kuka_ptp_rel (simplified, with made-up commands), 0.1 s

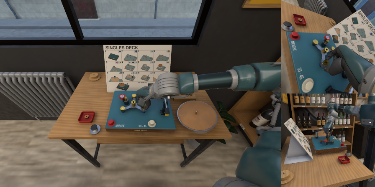R joints 115 61 -123 130 -120 49 -124, 465 -129 900, 0 0 -100, 91 42 0, 10, tips 15 29 124, 15 65 125, 7 45 63, -10 42 56, -22 42 51. Torso joints 620. Base. Camera 131 -25 1343, 68 -18 -71, -26 -97 0

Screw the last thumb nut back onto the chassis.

PTP_REL {A1 -0.16, A2 -0.09, A3 0.08, A4 -0.02, A5 -0.14, A6 0.02, A7 0.14}
GRIP(0.0)
